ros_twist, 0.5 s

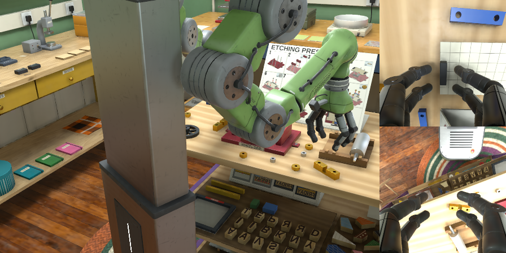R 345 -189 184, 0 0 -100, -3 100 0, 48, tips 18 -32 146, 18 32 147, -18 32 146, -18 -32 147. L 552 463 44, 0 0 -100, 92 40 0, 36, tips 19 26 146, 18 -26 147, -18 -26 147, -18 26 146. Base. Camera -522 -784 715, 51 74 -43, 81 -59 -4

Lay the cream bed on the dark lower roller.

right_twist: {linear: {x: 0.000, y: 0.001, z: 0.000}, angular: {x: 0.00, y: 0.00, z: 0.00}}
right_gripper: {position: 0.048}
right_thumb: {thumb_x: 0.000, thumb_y: 0.000, thumb_z: 0.000}
right_index: {index_x: 0.000, index_y: 0.000, index_z: 0.000}
right_middle: {middle_x: 0.000, middle_y: 0.000, middle_z: 0.000}
right_ring: {ring_x: 0.000, ring_y: 0.000, ring_z: 0.000}
left_twist: {linear: {x: 0.002, y: 0.000, z: -0.002}, angular: {x: 0.00, y: 0.00, z: 0.00}}
left_gripper: {position: 0.037}
left_thumb: {thumb_x: 0.000, thumb_y: 0.000, thumb_z: 0.000}
left_index: {index_x: 0.000, index_y: 0.000, index_z: 0.000}
left_middle: {middle_x: 0.000, middle_y: 0.000, middle_z: 0.000}
left_ring: {ring_x: 0.000, ring_y: 0.000, ring_z: 0.000}
cmd_vel: {linear: {x: 0.000, y: 0.000}, angular: {z: 0.000}}
